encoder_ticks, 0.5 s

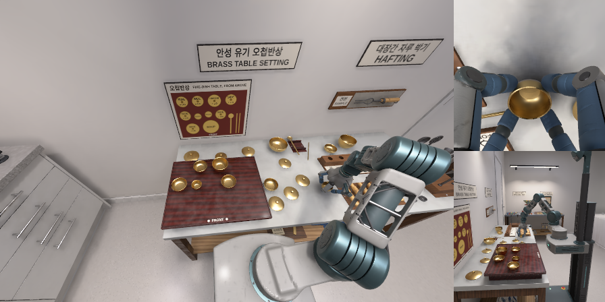R joints 86 -43 39 103 -4 31 -72, 403 -441 41, 13 -3 -99, 85 52 10, 48, tips 0 -33 156, 34 0 156, 0 34 156, -33 0 156. Torso joints 589. Base. Camera 20 155 782, 69 -6 -72, -9 -100 0
3023,1561,2490,3218,1998,2405,1233,48,0,-33,156,34,0,156,0,34,156,-33,0,156,589,0,0,2048

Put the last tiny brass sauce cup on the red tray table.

3014,1384,2325,3412,2019,2367,1372,33,0,-25,153,20,0,151,0,20,151,-20,0,151,590,0,0,2048
